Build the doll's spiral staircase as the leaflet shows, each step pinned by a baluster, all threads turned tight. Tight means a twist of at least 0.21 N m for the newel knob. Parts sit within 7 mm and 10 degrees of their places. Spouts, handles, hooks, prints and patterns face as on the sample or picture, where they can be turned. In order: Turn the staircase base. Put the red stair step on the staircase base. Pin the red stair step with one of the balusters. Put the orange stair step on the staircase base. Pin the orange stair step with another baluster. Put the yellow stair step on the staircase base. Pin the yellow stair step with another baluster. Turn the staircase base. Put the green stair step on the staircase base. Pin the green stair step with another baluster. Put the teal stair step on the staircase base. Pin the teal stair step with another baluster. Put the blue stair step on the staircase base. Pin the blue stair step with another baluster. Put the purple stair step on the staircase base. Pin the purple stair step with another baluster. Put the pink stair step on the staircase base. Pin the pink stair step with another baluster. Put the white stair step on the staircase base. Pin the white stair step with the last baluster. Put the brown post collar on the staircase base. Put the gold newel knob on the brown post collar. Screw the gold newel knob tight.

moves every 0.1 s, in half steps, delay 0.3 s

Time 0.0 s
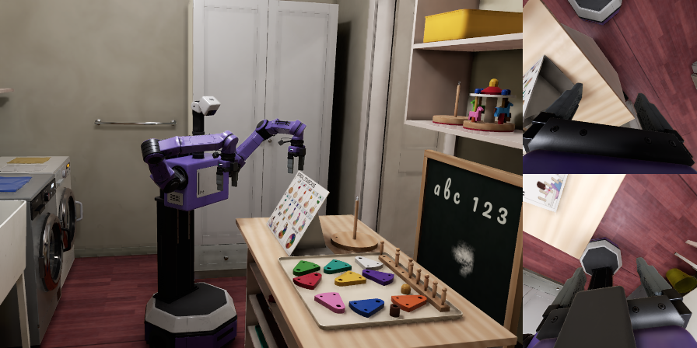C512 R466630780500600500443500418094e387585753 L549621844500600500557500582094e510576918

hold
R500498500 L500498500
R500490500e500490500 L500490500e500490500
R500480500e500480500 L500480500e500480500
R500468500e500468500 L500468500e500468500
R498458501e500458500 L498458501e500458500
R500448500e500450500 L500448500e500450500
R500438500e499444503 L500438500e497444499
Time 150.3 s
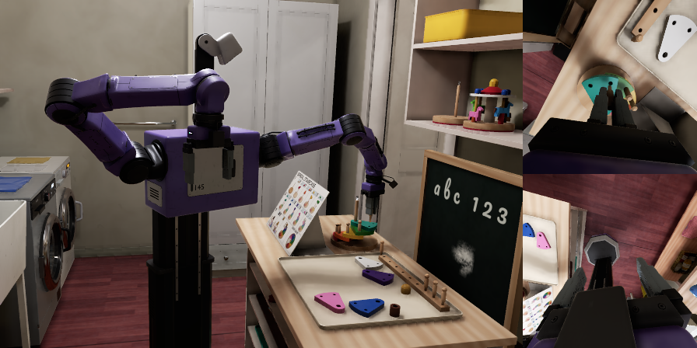C512 R470565531500600500419500441094e386520532 L619638721499600501421500439014e579544658

hold
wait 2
L499512498499500502500
L497524497
L496532499
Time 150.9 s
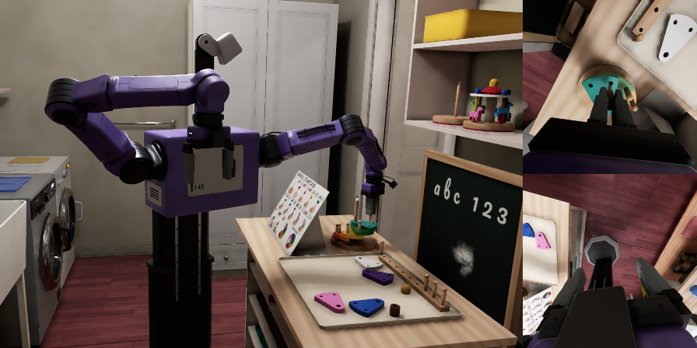C512 R470565531500600500419500441094e386520532 L619638721499600501421500439014e579545658

L498530499
L500528500
L498528499
L498532499
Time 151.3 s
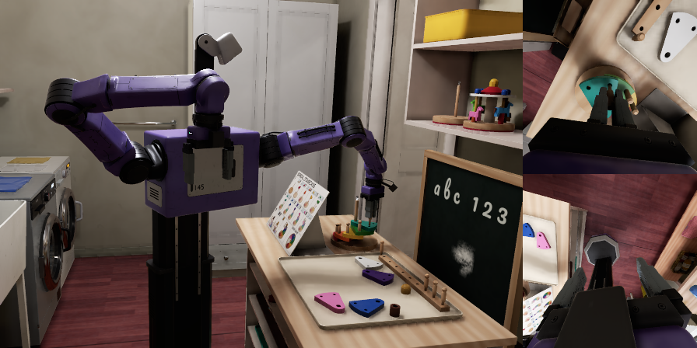C512 R470565531500600500419500441094e386520532 L618642721498600501421499439014e579546658

L498538499
L500538500
L500536500498500501500e504522507
L500526500
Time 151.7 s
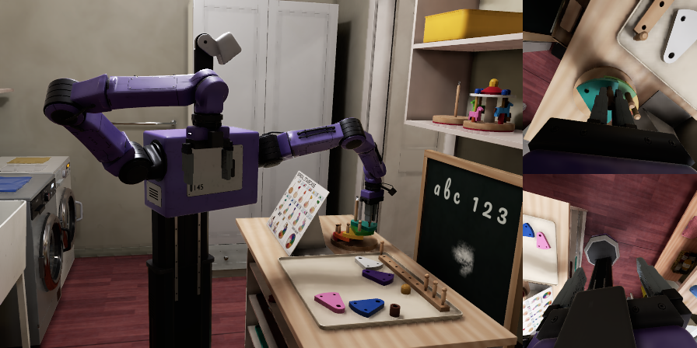C512 R469565530500600500419500441094e386520532 L618646721499600501421500439014e580548660

hold
hold
hold
hold
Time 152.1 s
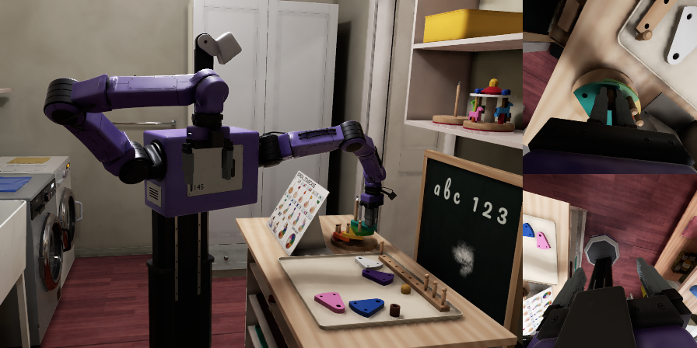C512 R469565530500600500419500441094e386520532 L618650721499600501421499439014e580551661

L500508500
L500504500
L500502500
L500502500499500502512
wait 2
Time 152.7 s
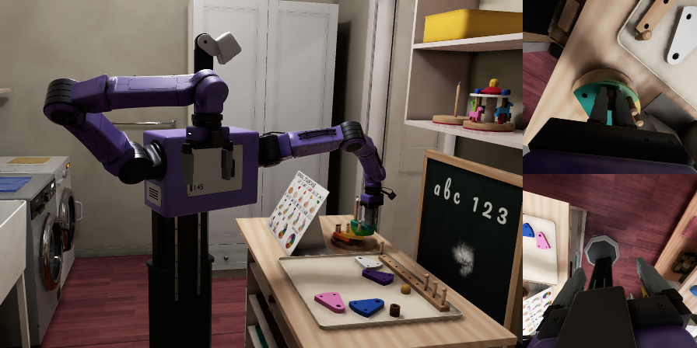C512 R469565530500600500419500441094e386520532 L618650721499600501421499439014e580551661

hold
L500496500
L500478500
L499456498500502500500
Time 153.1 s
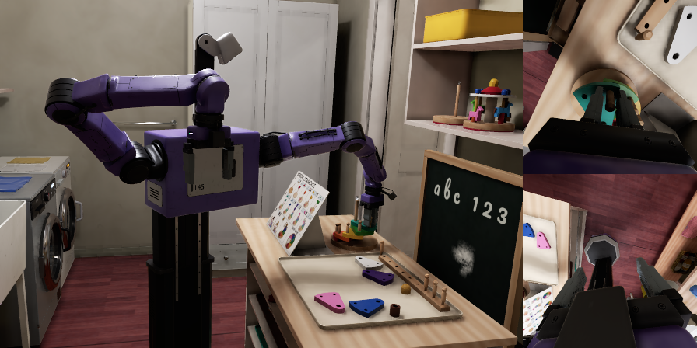C512 R470565531500600500419500441094e386520532 L618650721498600500421498439026e580551661

L496426484502516501500
L489410464502534501500
L479420422504554501500e475438407
L469446384505564503500e465444381
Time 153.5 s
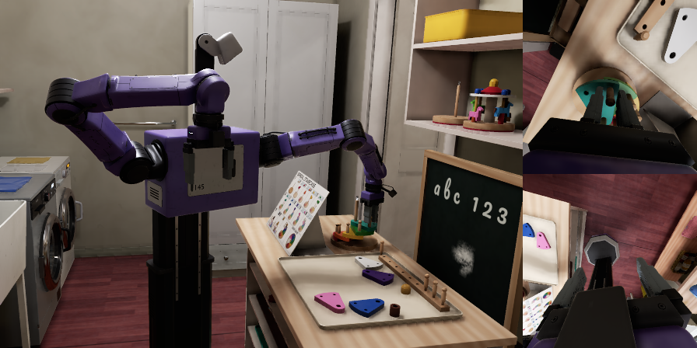C512 R470565531500600500419500441094e386520532 L618646721498600500420498440026e580549660

L462480355505568503500e457456366
L458504344506566502500e446464368
L457524342506562502500
L457532342506558502500
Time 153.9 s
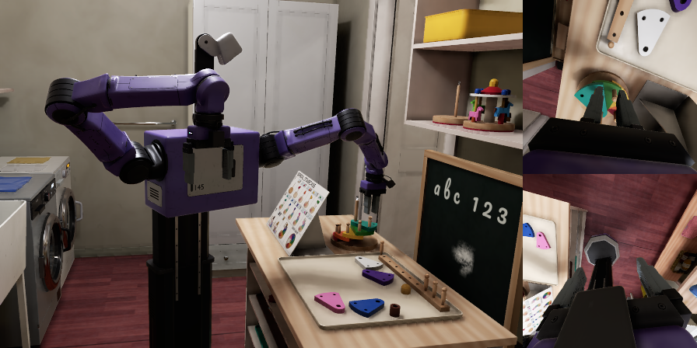C512 R470565531500600500419500441094e387520532 L615633707498600504406500466026e576539646

L457536342506556502500e429488394
L457536342504556501540e423492401
L457536342504556501540e419498408
L459536342504556499540e414500417
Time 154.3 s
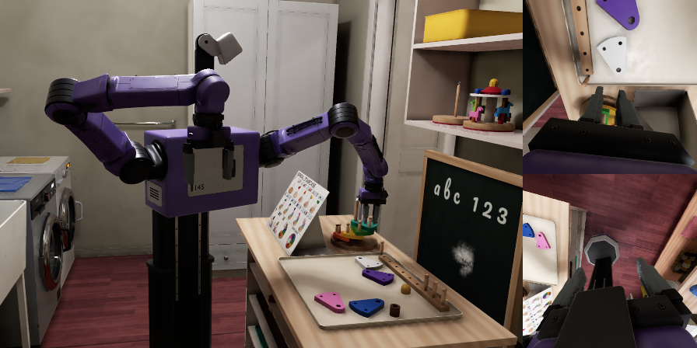C512 R470565531500600500419500441094e387520532 L608636680500600508400500503026e566534624

L459536342504556499528e412504425
L459536342502556499500e412508433
L459534342502556499500e420500450
L458536344502556499500e437486473
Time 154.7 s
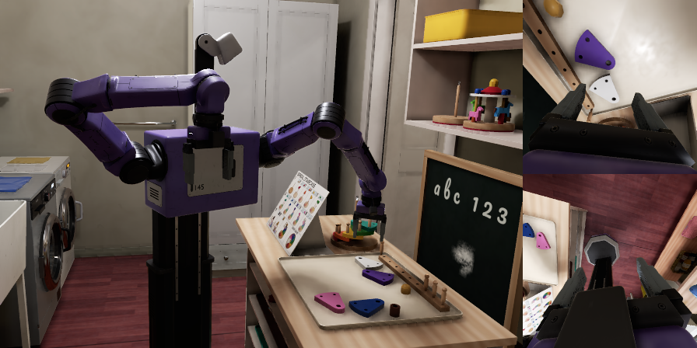C512 R470565531500600500419500441094e387520532 L601643652504599511407499536094e552533607

L461534343503556497500e456476493
L463536341501556496500e471480499
L464538339501558496500e480492497
L463542343501558496500e486506490
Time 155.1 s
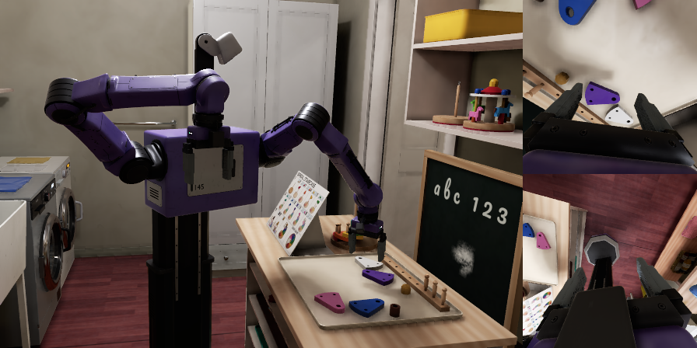C512 R470565531500600500419500441094e387519532 L593649625508599512424499565094e538533598

L466544354501556496500e493522486
L469546374499550496500e500528485
L478546409499540498500e506532487
L488540445499530498500
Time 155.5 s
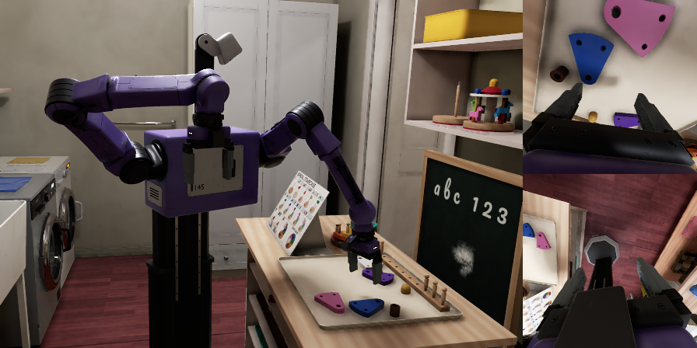C512 R470565531500600500419500441094e387520532 L587656598515598509450499587094e533531596

L494528476
hold
hold
hold
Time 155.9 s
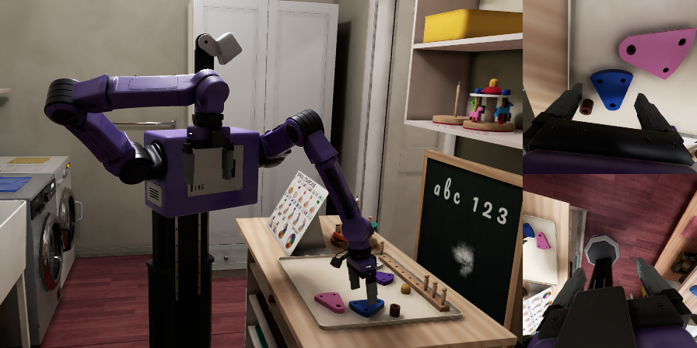C512 R470565531500600500419500441094e386520532 L583663583518598506472500596094e533537594

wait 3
L501512502
L501526502
L499540504500502500500
L499544504
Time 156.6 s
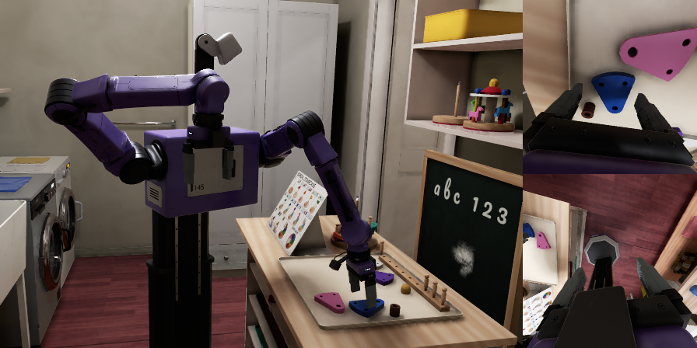C512 R470565531500600500419500441094e386520532 L583664582518598505473500596094e533538593

L499540502
L500532500
L500520500
L500510500
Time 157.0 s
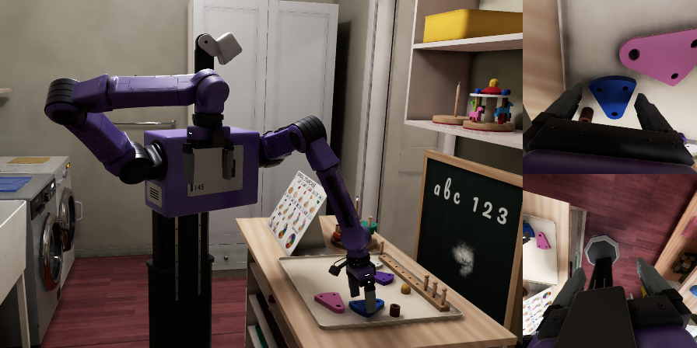C512 R470565531500600500419500441094e386520532 L583670583518598505474500597094e535542593

hold
hold
hold
L500500500500500500460
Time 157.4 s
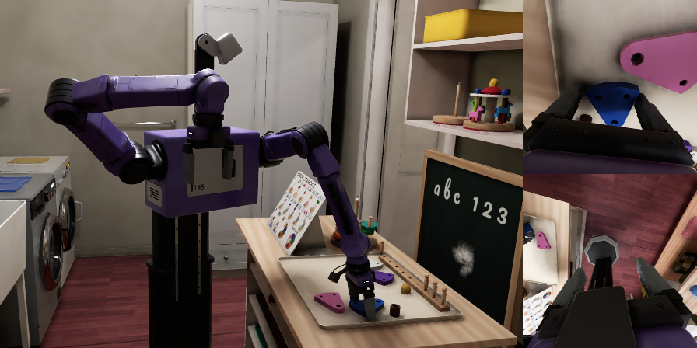C512 R470565531500600500419500441094e386520532 L583674583518598505474500597094e537546592

L500498500500500500460
L500500500500500500460
L500498500500500500490
L500500500500500500490
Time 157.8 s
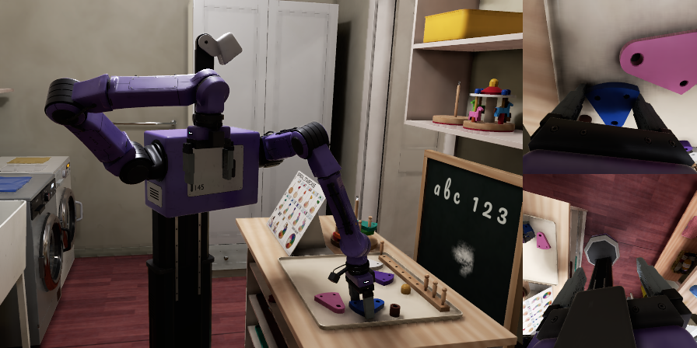C512 R470565531500600500419500441094e386520532 L583674583518598505474500597082e537546592

L500498500500500500490
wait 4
L503492519500490500500
L510484542500480500500
L519468575500464500500
L528458605500454500500
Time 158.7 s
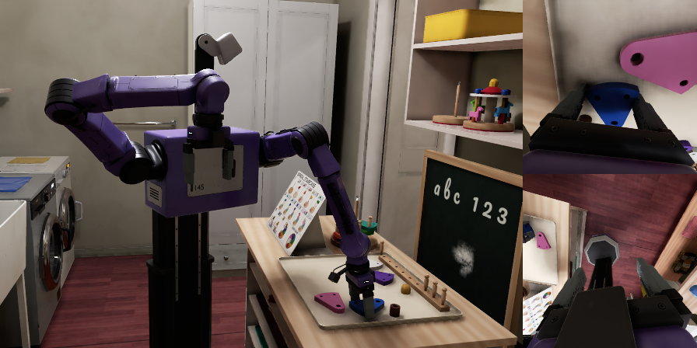C512 R470565531500600500419500441094e386520532 L583674583518598505474500597083e537546592

L535446627500442500500
L537442642500436500500
L537438648500432500500
L537438650500430500500
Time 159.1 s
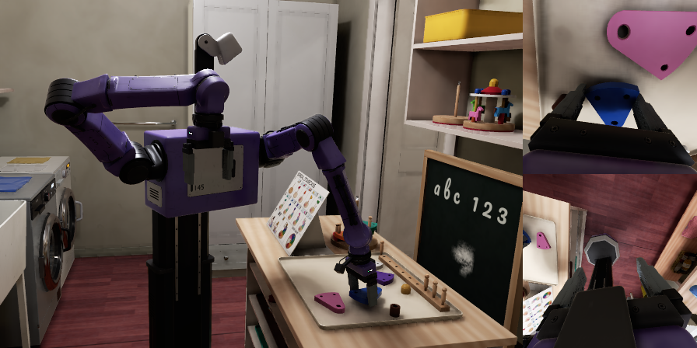C512 R470565531500600500419500441094e386520532 L587669596517598508454500589083e540541595

L537438650501430502500
L535440650501430502500
L537440648502432501500
L537438648500432500500
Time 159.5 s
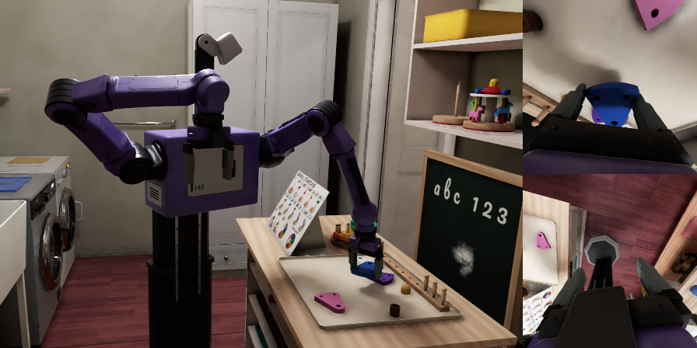C512 R470565531500600500419500441094e386520532 L593658621512598513423501563083e548531606

L537438648500432500500
L537438648500430500500
L537438648502430501500
L538438647502432501500
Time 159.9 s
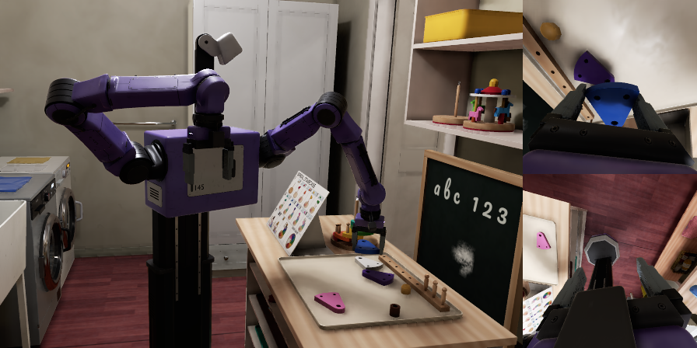C512 R470565531500600500419500441094e386520532 L600648647505598517404500527083e554525615

L538438647502432501500
L538438647502432499500e544516559
L538438647501432498500e546522568
L538438647501432498500
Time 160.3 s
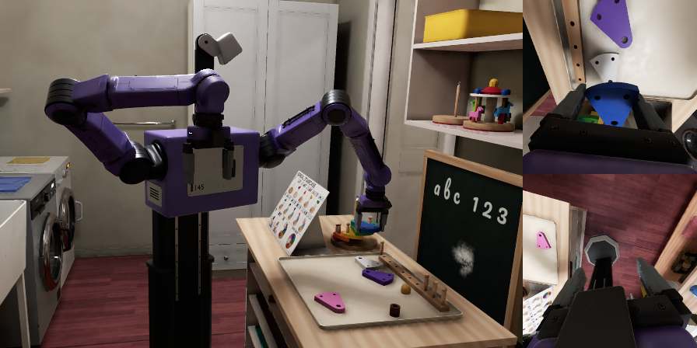C512 R470565531500600500419500441094e386520532 L606637672497599517401500485083e560524625

L536440646500432500500
L538440645502430501500
L538444647502428501500
L537448642501428498500
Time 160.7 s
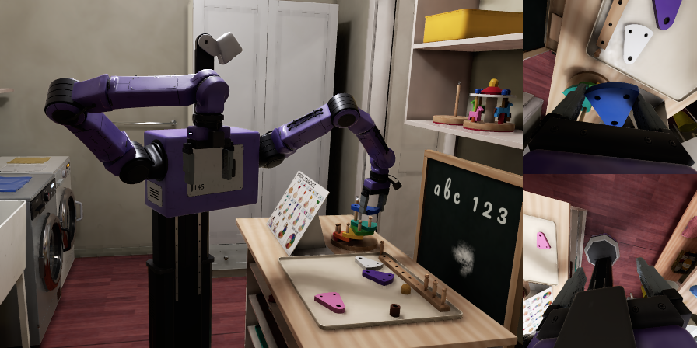C512 R470565531500600500419500441094e386520532 L613626698491599514416500446083e568527637

L533460633501430498500
L529472615501436498500
L523492585502448499500
L515506554502462499500
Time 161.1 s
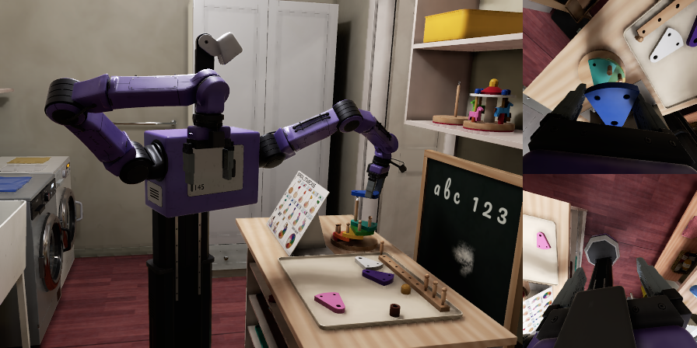C512 R470565531500600500419500441094e386520532 L619617723485599509446499416083e574533657

L508510523
hold
L501500498500498500500
hold
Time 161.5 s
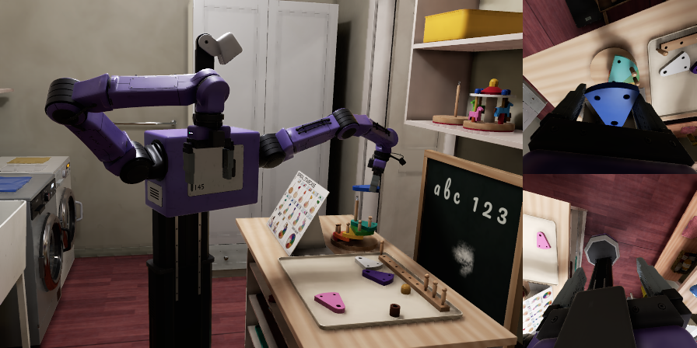C512 R470564531500600500419500441094e386520532 L623616737483599504473500404083e575541675

hold
hold
hold
hold
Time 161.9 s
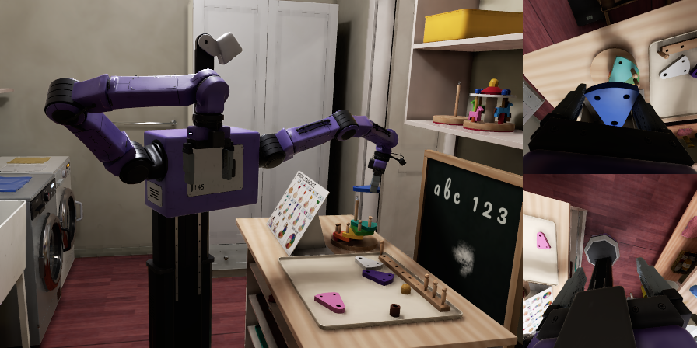C512 R470565531500600500419500441094e386520532 L623616737483599504475500403083e575542676

hold
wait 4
L502516501
L502532501
L502542501
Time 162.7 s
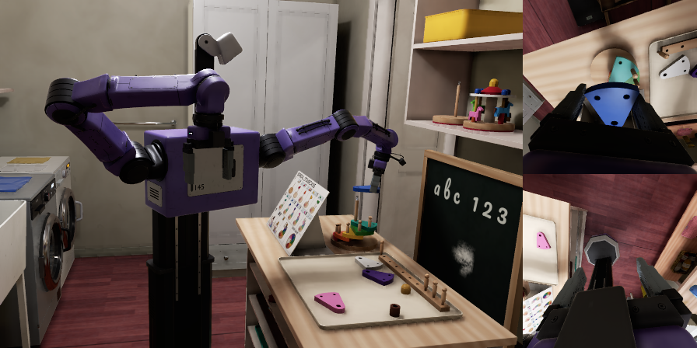C512 R470565531500600500419500441094e386520532 L623616737483599504475500403083e575542676

L502540501
L500534500
L500530500
L498520499
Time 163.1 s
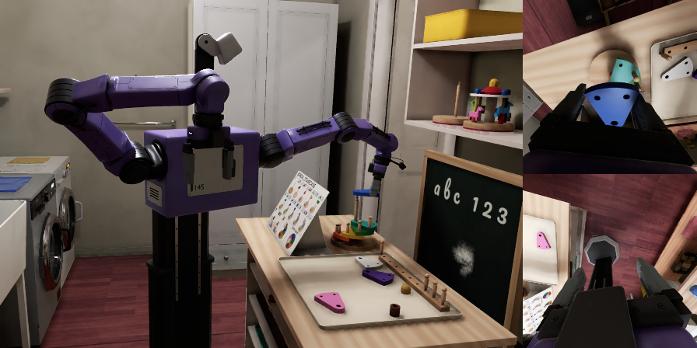C512 R470565531500600500419500441094e386520532 L624621737483599504475500403083e576545677

hold
hold
hold
hold
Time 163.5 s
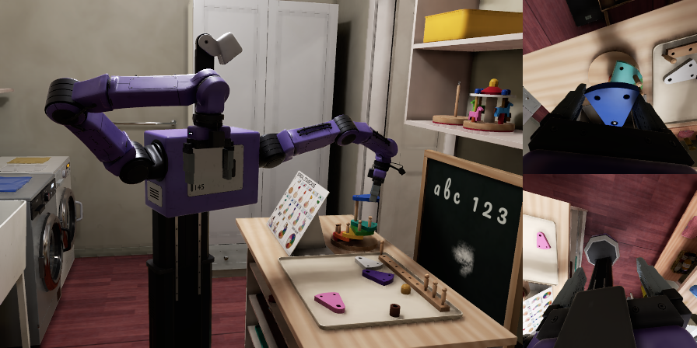C512 R470565531500600500419500441094e386520532 L624626737483599504475500403083e576547678

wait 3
L499500498
L499504498
L499508498
L498510499
L500510500
hold
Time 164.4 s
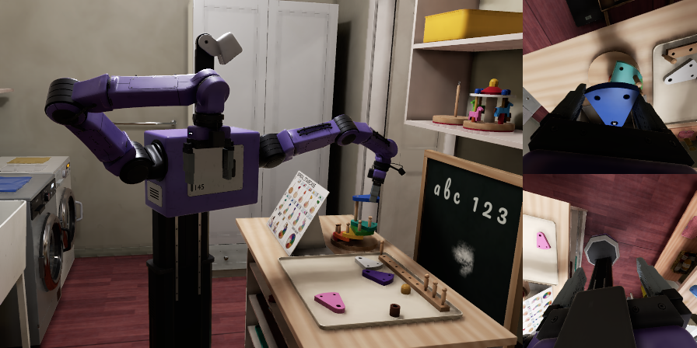C512 R470565531500600500419500441094e386520532 L624626737484599504475500403083e576547678

hold
hold
hold
L498514499499500498500
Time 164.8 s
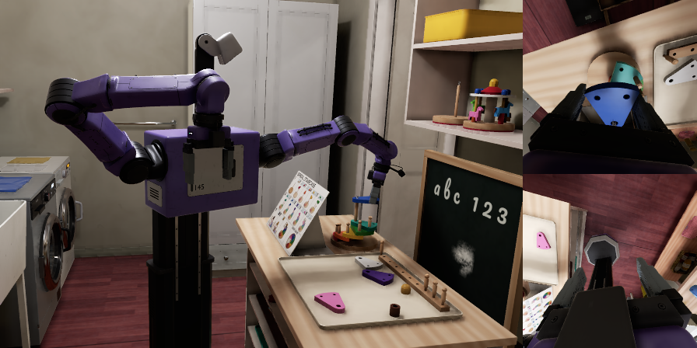C512 R470565531500600500419500441094e386520532 L623628737483599504475500403083e576548678

L500528500
L500542500
L500544500
L500546500501500498500
L500544500
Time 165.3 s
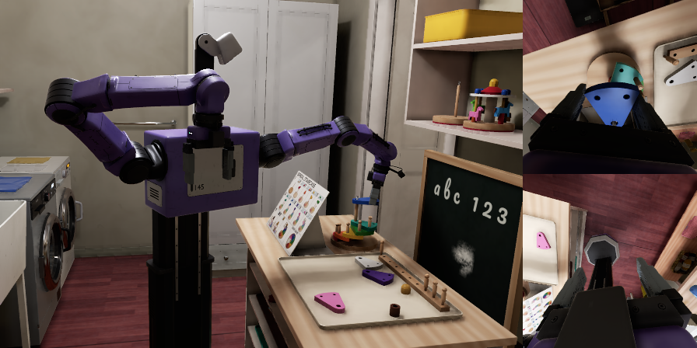C512 R470565531500600500419500441094e386520532 L623630737484599504475500403083e576549678

L501544498
L501544498
L500546500499498498500
L500544500
